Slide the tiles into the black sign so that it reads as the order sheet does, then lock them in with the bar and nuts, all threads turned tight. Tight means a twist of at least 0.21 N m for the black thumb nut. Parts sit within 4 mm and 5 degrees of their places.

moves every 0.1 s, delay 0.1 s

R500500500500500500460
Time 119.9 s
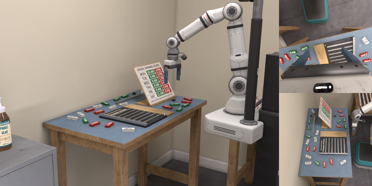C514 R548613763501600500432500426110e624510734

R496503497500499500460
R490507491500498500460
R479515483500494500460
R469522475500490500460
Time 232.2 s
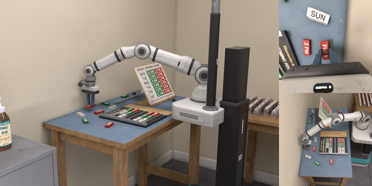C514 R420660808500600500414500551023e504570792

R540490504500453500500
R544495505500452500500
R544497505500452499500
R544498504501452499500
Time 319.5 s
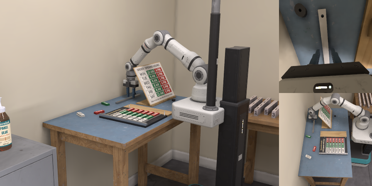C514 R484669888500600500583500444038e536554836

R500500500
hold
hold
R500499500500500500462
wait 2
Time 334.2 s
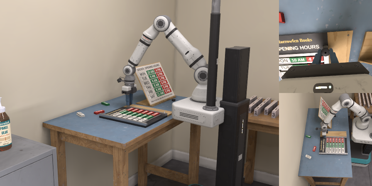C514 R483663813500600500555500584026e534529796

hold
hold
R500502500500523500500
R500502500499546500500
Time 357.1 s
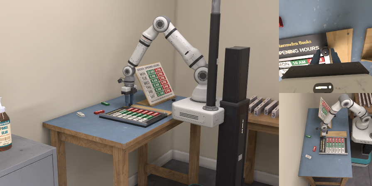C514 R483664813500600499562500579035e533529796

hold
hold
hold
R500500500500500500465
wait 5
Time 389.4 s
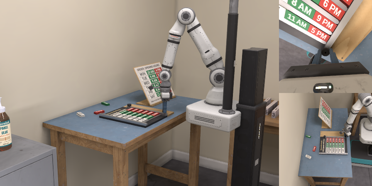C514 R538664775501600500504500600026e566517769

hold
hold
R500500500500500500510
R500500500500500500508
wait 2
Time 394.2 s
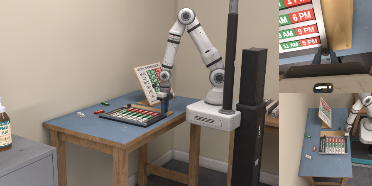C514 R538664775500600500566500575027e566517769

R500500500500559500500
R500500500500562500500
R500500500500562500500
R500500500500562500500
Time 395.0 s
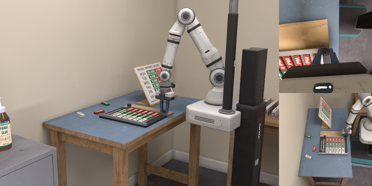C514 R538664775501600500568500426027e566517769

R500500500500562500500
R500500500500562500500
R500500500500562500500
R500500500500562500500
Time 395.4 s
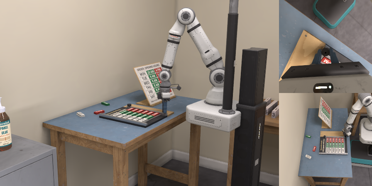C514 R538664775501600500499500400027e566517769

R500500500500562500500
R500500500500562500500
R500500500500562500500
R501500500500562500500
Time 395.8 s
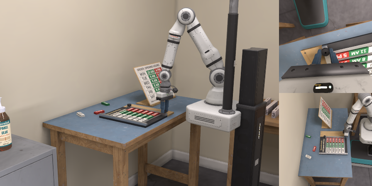C514 R538664775501600500423500436027e566517769

R501500500500562500500
R501500500500563500500
R501500500500563500500
R501500500500562500500
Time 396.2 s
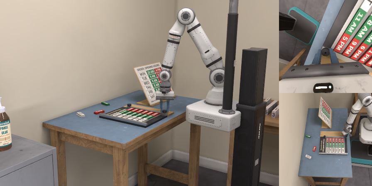C514 R538664775500600500401500517027e566517769

R501500500500562500500
R501500500500562500500
R501500500500562500500
R501500500500558500500
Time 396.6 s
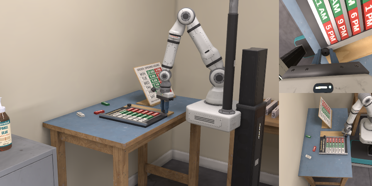C514 R538664775500600500449500586027e566517769

R501500500500538500500
R501500500500516500500
hold
hold
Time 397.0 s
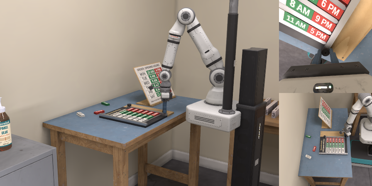C514 R538664775500600500502500600027e566517769

R501500500500499500510
R501500500500499500508
hold
hold
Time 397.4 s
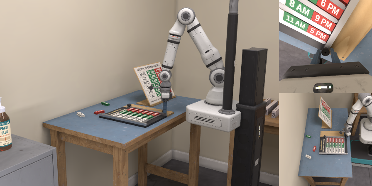C514 R539664775500600500502500600037e566517769

R499500500500496500500
R499500500500476500500
R500500500500453500500
R500500500500439500500
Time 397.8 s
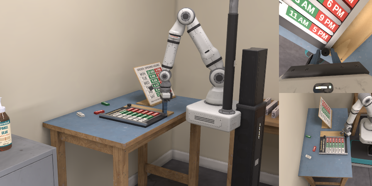C514 R538664775500600500481500598035e566517769

R500499500500436500500
R500499500500436500500
R500500500500436500500
R500500500500436500500
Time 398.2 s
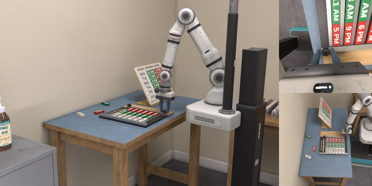C514 R539664775500600500412500548035e566517769

R500500500500436500500
R500500500500437500500
R500500500500437500500
R500500500500436500500
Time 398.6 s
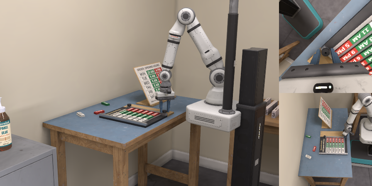C514 R539664775500600500407500462035e566517769

R500500500500436500500
R501500500501436500500
R500500500501436500500
R500499500500436500500
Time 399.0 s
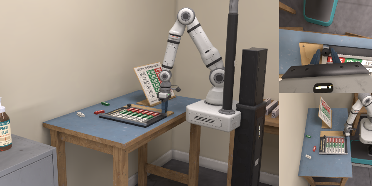C514 R539664775500600500471500404035e566517769

R500499500500437500500
R500500500500437500500
R500500500501436500500
R500500500501436500500
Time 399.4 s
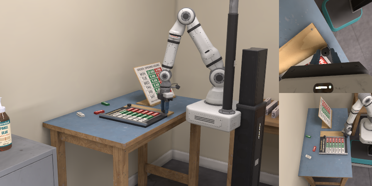C514 R538664775500600500565500424035e566517769

R500500500500436500500
R500500500500436500500
R500500500500436500500
R500500500501436500500
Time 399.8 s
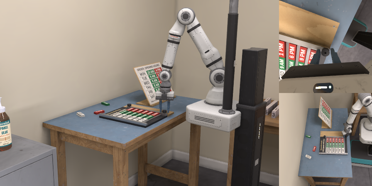C514 R538664775500600500600500492035e566517769

R500499500500437500500
R500500500500437500500
R500500500500440500500
R501500500500460500500
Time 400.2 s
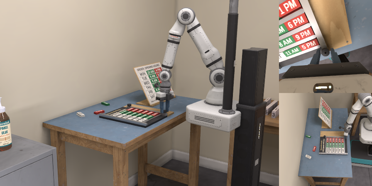C514 R538664775500600500570500571035e566517769

hold
hold
hold
hold
R500500500500500500465
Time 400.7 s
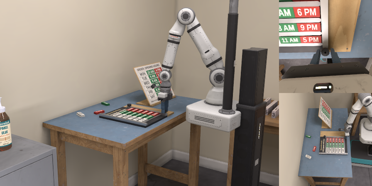C514 R539664775500600500551500586035e566517769

hold
hold
hold
hold
hold
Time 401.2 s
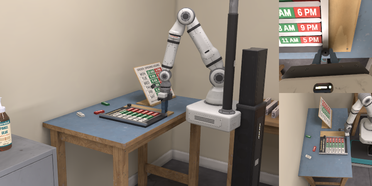C514 R538664775500600500551500586025e566517769

R500500500500512500500
R500500500500534500500
R500500500500552500500
R500500500500559500500
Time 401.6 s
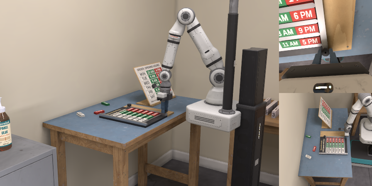C514 R538664775500600500567500575025e566517769

R500500500500559500500
R500500500500559500500
R500500500500559500500
R500500500500560500500
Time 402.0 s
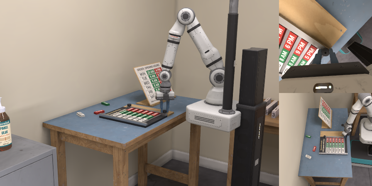C514 R538664775500600500600500502025e566517769

R500500500500560500500
R500500500500560500500
R500500500500559500500
R500500500500559500500
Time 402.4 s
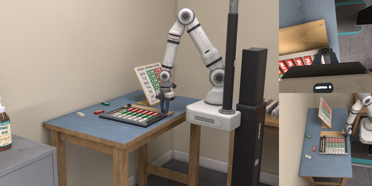C514 R538664775500600500561500421025e566517769

R500500500500559500500
R500500500500560500500
R500500500500560500500
R500500500500559501500
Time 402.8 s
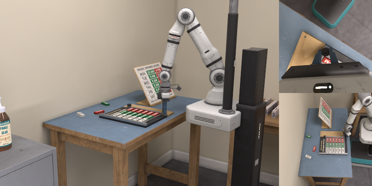C514 R538664775501600500494500400025e566517769

R500500500500559501500
R500500500500559501500
R500500500500560500500
R500500500499560501500
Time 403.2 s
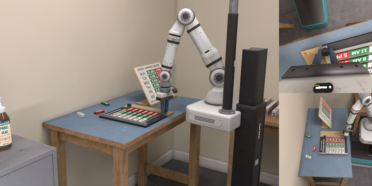C514 R538664775501600500416501445025e566517769

R500500500500560501500
R500500500500559500500
R500500500500559500500
R500500500500559501500
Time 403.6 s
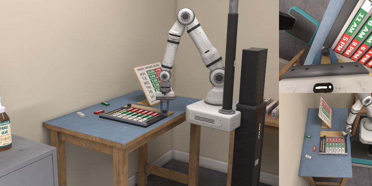C514 R538664775501600500403501525025e566517769

R500500500500560500500
R500500500500560500500
R500500500500559500500
R500500500500559500500
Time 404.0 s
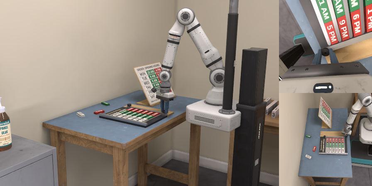C514 R538664775501600500453500588025e566517769

R500500500500547500500
R500500500500525500500
R500500500500508500500
hold
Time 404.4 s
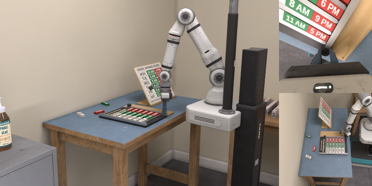C514 R538664775501600500503500600025e566517769

hold
R500500500500499500510
hold
hold
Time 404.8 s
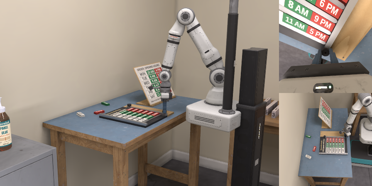C514 R538664775501600500504500600031e566517769

hold
R500499500500497500500
R500499500500477500500
R500500500500455500500
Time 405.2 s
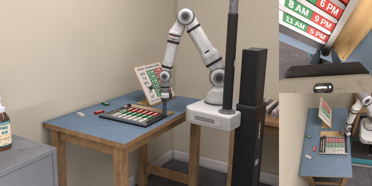C514 R538664775501600500503500600035e566517769

R501500500500443500500
R500500500500441500500
R500500500500440500500
R500500500500440500500
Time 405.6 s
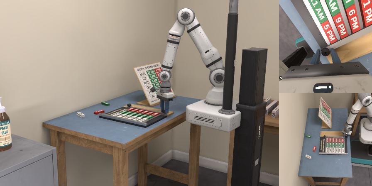C514 R538664775501600500430500571035e566517769

R500500500500440500500
R500499500500440500500
R500500500500440500500
R500500500500440500500
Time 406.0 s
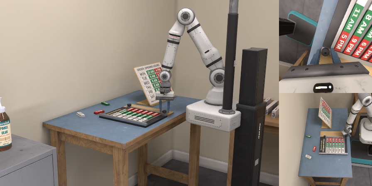C514 R538664775500600500400500496035e566517769

R501500500500440500500
R500499500500440500500
R500500500500440500500
R500500500500440500500
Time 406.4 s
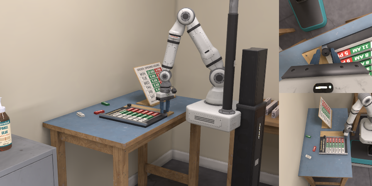C514 R538664775500600500436500423035e566517769

R500500500500440500500
R500500500500440500500
R500500500501440500500
R500500500501440500500
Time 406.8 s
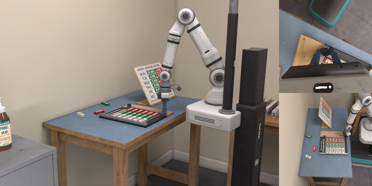C514 R538664775500600500504500400035e566517769

R500499500500440500500
R500499500500444500500
R500500500500463500500
hold
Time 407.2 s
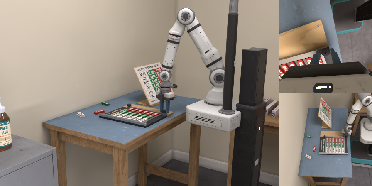C514 R538664775500600500581500441035e566517769

hold
hold
R500500500500500500465
hold
hold
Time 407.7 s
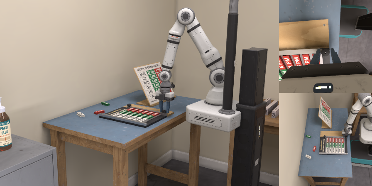C514 R538664775500600500584500446030e566517769

hold
hold
hold
R501499500500513500500
R501499500500535500500
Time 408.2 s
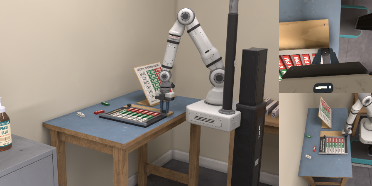C514 R538664775500600500584500445026e566517769

R501499500500553500500
R501500500500560500500
R501500500500561500500
R501499500500561500500
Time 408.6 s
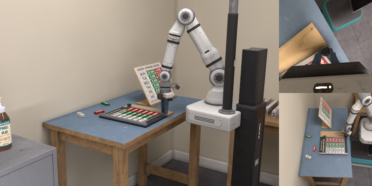C514 R538664775500600500537500407026e566517769

R501499500500561500500
R501499499500561500500
R501499499500558500500
R501499499500551500500
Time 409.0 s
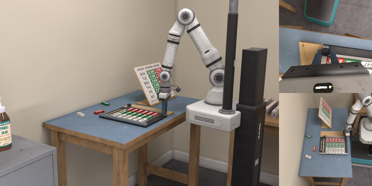C514 R538664775500600500445500416026e566517769

R501499499500543500500
R500499499499536500500
R500499500499532500500
R500500501500531500500
